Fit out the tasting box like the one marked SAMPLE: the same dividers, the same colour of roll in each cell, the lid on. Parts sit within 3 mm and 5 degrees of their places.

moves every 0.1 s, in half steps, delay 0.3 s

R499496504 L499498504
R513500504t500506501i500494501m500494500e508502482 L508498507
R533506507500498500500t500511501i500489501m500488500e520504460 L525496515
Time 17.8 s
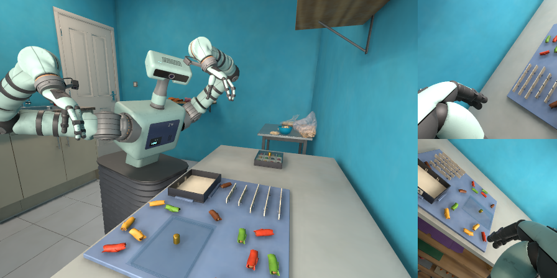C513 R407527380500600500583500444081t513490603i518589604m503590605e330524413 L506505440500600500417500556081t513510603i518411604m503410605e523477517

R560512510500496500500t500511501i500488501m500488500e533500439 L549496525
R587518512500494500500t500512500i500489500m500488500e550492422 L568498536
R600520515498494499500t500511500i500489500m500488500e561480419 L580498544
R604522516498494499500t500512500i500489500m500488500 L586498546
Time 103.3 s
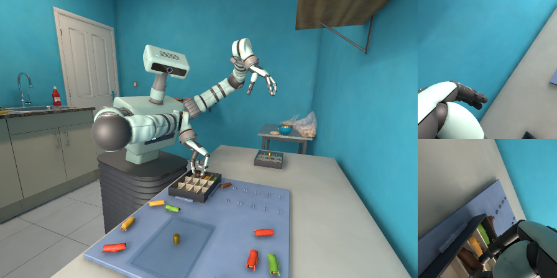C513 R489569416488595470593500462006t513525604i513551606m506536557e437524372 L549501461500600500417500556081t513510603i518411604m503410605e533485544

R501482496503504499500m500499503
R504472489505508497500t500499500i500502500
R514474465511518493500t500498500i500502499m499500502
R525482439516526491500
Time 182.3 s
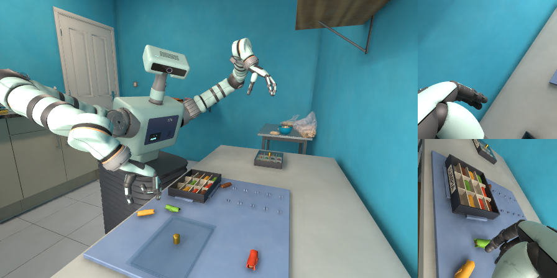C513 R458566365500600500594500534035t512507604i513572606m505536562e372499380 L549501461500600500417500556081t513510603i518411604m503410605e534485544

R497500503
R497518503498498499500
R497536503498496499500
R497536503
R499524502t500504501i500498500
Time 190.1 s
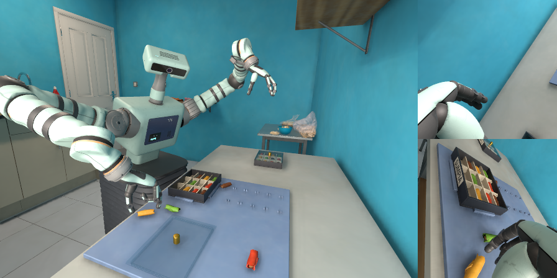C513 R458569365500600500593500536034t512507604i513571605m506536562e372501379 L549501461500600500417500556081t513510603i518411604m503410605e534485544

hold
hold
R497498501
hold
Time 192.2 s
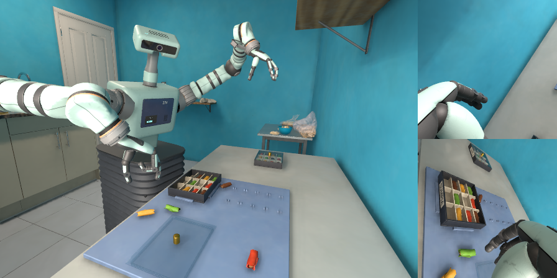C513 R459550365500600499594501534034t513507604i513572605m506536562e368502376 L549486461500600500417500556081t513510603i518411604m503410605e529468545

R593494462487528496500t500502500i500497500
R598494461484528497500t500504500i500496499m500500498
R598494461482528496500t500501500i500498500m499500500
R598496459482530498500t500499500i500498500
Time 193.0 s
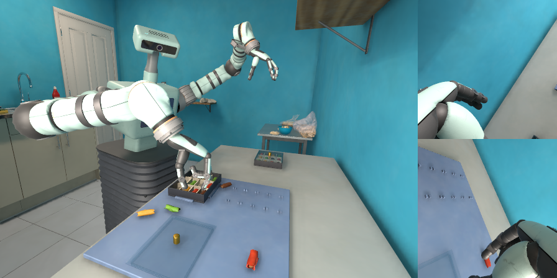C513 R495548348498598481600501496016t513519604i513558605m505536562e402518369 L549486461500600500417500556081t513510603i518411604m503410605e529467545

R576550469483528501500t500500501i500501500m500500501
R561556474484526503500m500500501
R544550481487520502500
R527538488489514501500
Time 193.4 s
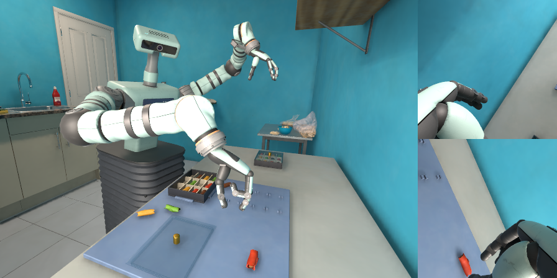C513 R515557339492596471597501475012t513522604i513555605m505536561e424522374 L549486461500600500417500556081t513510603i518411604m503410605e528467545

R510520495
R500504500
hold
hold
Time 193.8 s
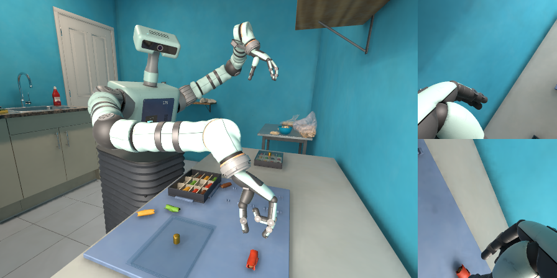C513 R522565336487593466593500464014t513520605i513558605m505536563e434525379 L549486461500600500417500556081t513510603i518411604m503410605e528467545

R495520496
R492542491t500505499i500498500
R494538492t500507499i500496500
R495524496t500506500
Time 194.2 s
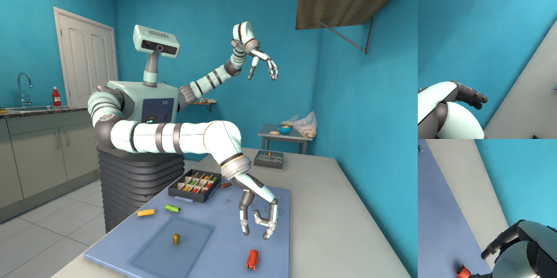C513 R521568335487593466593500464014t513520605i513558605m505537563e434526380 L549486461500600500417500556081t513510603i518411604m503410605e528467545

R496510501t500504500i500496500
Rt500503500i500496500
Rt500504500i500496500
R497496501t500503500
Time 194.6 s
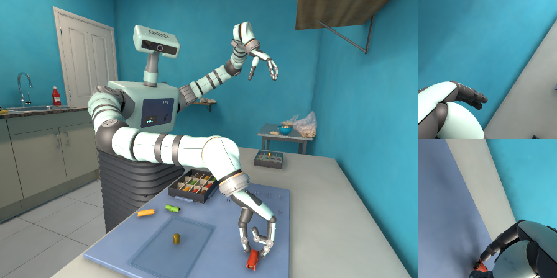C513 R521574334487593466593500464007t513526605i513554605m505537563e435529381 L549486461500600500417500556081t513510603i518411604m503410605e528467545

Rt500503499i500496499m500500499
Rt500504498m500500497
Rt500506498i501494498
R497492503m500500497
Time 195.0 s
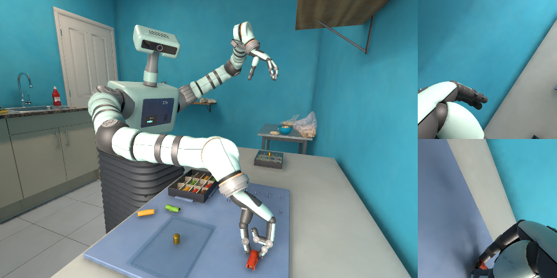C513 R521574334487593466593500464004t513528605i513552606m505537562e435529381 L549486461500600500417500556081t513510603i518411604m503410605e528467545

R496476505503500499500m500500497
R494458511507500498500
R485442533512500496500
R472436558517500493500
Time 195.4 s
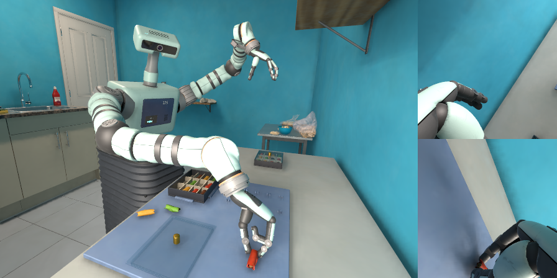C513 R521573334487593467593500464003t513529604i513551605m505537559e434528380 L549486461500600500417500556081t513510603i518411604m503410605e528467545

R460452580522502493500e444488473
R456474593524502491500
R456488599523500493500
R455494603523500493500
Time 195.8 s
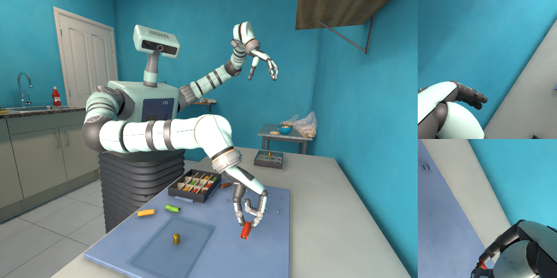C513 R516562346492597478593500464002t513529604i513551605m505537557e424525375 L549486461500600500417500556081t513510603i518411604m503410605e528467545

R455498603524500491500
R455498603524500491500
R455498603523500493500
R455498603523500493500
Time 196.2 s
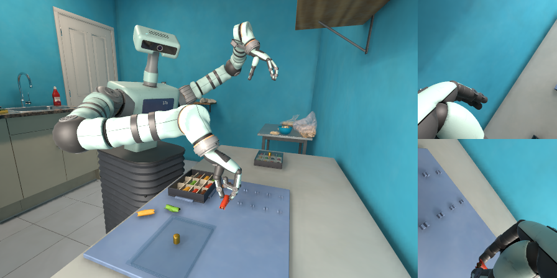C513 R507560368499600494593499464002t513529604i513551605m505537557e412526371 L549486461500600500417500556081t513510603i518411604m503410605e528468545

R455498603524500491500
R453498602524500491500
R453500602523500493500
R455500601523500493500
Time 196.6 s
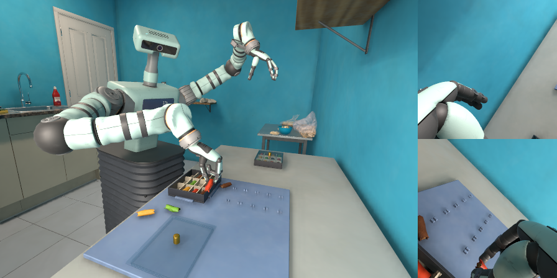C513 R497560390505599510593499463002t513529604i513551605m505537557e403526370 L549486461500600500417500556081t513510603i518411604m503410605e529468545

R459500596523500493500
R462500586521500494500
R472504564516500495500
R481506542510500497500
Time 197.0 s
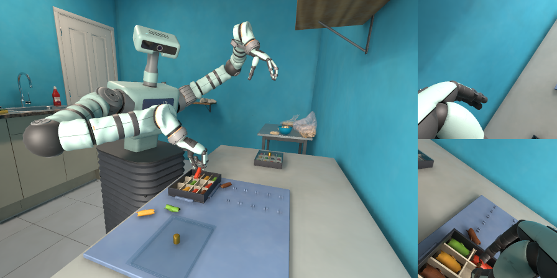C513 R488561412511596526593499463002t513529604i513551605m505537557e397529371 L549486461500600500417500556081t513510603i518411604m503410605e529468545

R490502522
R497498508502498501500
Rt501505499m500500499
hold
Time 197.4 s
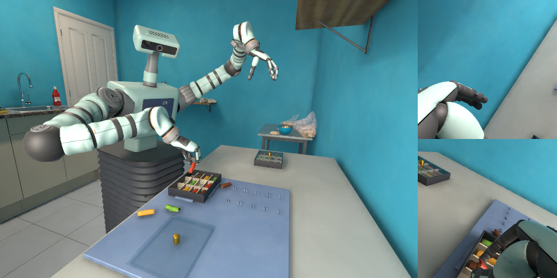C513 R484562422514593533593500462002t513529604i513551605m505537557e397532372 L549486461500600500417500556081t513510603i518411604m503410605e529468545

hold
hold
hold
R500498500
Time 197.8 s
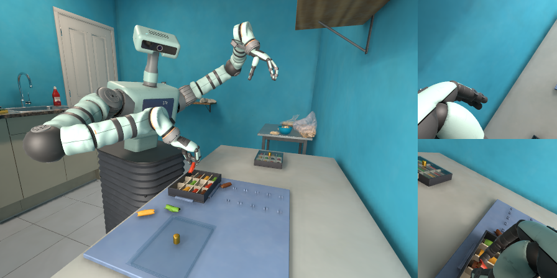C513 R484562422513593534593500463002t513529604i513551605m505537557e397532371 L549486461500600500417500556081t513510603i518411604m503410605e529468545

hold
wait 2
R496500501
R494504500
R494512500
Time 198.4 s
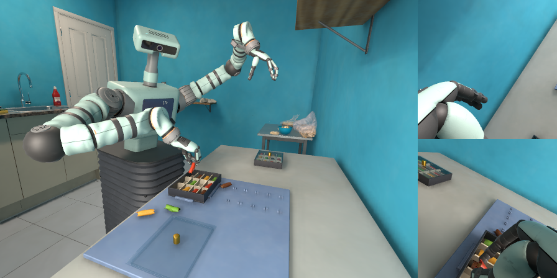C513 R484562422513593534593500463002t513529604i513551605m505537557e397532372 L549486461500600500417500556081t513510603i518411604m503410605e529468545

R496520499
R498518499
R498512499t501504499i500497499
R498506499t500501500i500499500
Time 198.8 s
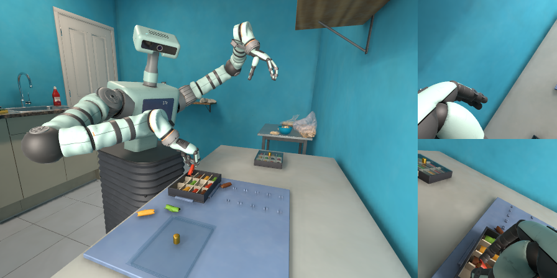C513 R483565421513593534593500463002t513529604i513551605m505537557e395534372 L549486461500600500417500556081t513510603i518411604m503410605e529468545

R498502499t500499500i500501500
Rt500499500i500501500
Rt500498500i500502500
Rt500497500i500503500
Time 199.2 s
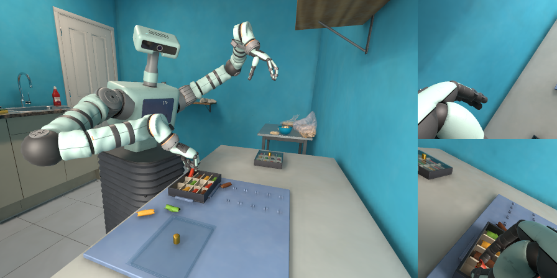C513 R483567421513593534593500463003t513528605i513552605m505537557e394535372 L549486461500600500417500556081t513510603i518411604m503410605e529468545

hold
Rt500497500m500500501
R497496501m500499503
R495482496498504499500t500498500
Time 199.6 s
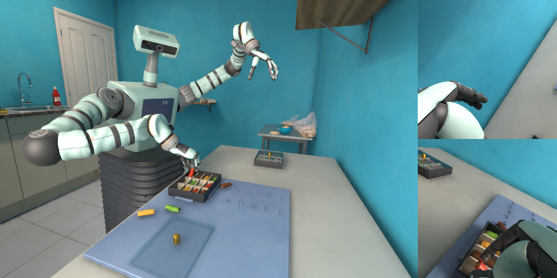C513 R483567421513593534593500463007t513526605i513555605m505537557e394535372 L549486461500600500417500556081t513510603i518411604m503410605e529468545

R491470489496508501500t500497500i500502500m500499503
R478474465492518504500t500497500i499502500m500500502
R464484437489528507500m500500502
R456492424487532508500
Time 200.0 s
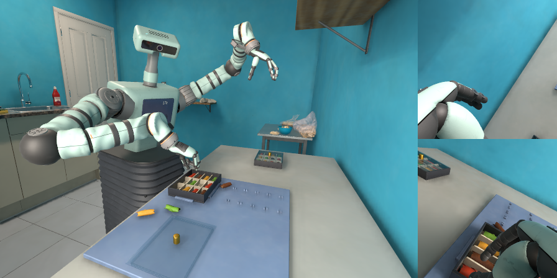C513 R482565419514594532592500460010t513523605i513556605m505536559e393532372 L549486461500600500417500556081t513510603i518411604m503410605e529468545

R453496421487534508500i500501500m500501501
R454496419489536509500m500501501
R455496419488536511500
R455496419488534511500
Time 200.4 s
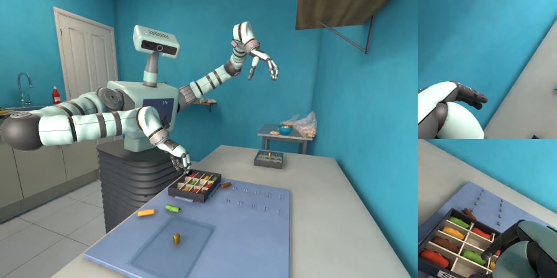C513 R473563403515597520580500440013t513521605i513558605m505536561e383521371 L549486461500600500417500556081t513510603i518411604m503410605e529468545

R455498419488534511500
R455498419489534513500
R455498419491534514500
R460500425491532514500
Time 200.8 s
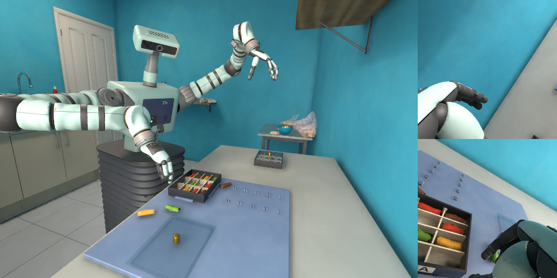C513 R464563385512599509562500421014t513521605i513558605m505536562e374511373 L549486461500600500417500556081t513510603i518411604m503410605e529468545

R463506435494528513500
R474512453495522509500
R484514473496514507500
R492508491
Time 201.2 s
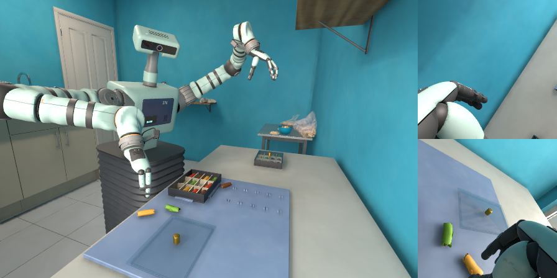C513 R455564368503600502541500409014t513521605i513558605m505536562e371505374 L549486461500600500417500556081t513510603i518411604m503410605e529468545

R498500499500502500500
R499496502500502500500
hold
hold
